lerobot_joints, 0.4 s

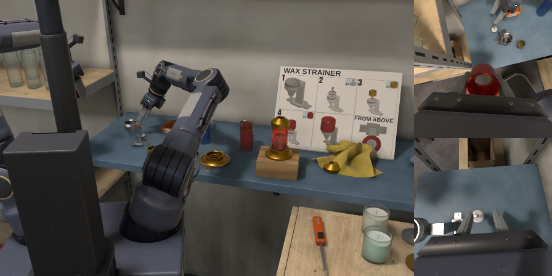R joints 13 62 48 56 143 -63 -49, 664 -54 79, 17 51 -84, 95 -31 1, 45. L joints -94 10 -72 100 -14 60 165, 438 122 265, 41 -9 -91, -59 -78 -19, 58. Torso joints 515. Base. Camera -870 -295 681, 91 -1 -42, -2 -100 -3
{"right_j1.pos": 13.1, "right_j2.pos": 62.5, "right_j3.pos": 48.3, "right_j4.pos": 56.1, "right_j5.pos": 142.9, "right_j6.pos": -62.8, "right_j7.pos": -49.5, "right_grip.pos": 41, "left_j1.pos": -93.5, "left_j2.pos": 10.0, "left_j3.pos": -72.1, "left_j4.pos": 100.0, "left_j5.pos": -14.5, "left_j6.pos": 59.7, "left_j7.pos": 165.0, "left_grip.pos": 53, "t1.pos": 515.4, "forward.pos": 0.0, "left.pos": 0.0, "turn_left.pos": 0.0}

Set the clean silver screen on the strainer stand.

{"right_j1.pos": 13.8, "right_j2.pos": 65.4, "right_j3.pos": 52.9, "right_j4.pos": 53.3, "right_j5.pos": 141.6, "right_j6.pos": -70.1, "right_j7.pos": -59.1, "right_grip.pos": 41, "left_j1.pos": -93.7, "left_j2.pos": 9.9, "left_j3.pos": -72.2, "left_j4.pos": 99.8, "left_j5.pos": -14.6, "left_j6.pos": 59.9, "left_j7.pos": 165.1, "left_grip.pos": 44, "t1.pos": 514.6, "forward.pos": 0.0, "left.pos": 0.0, "turn_left.pos": 0.0}
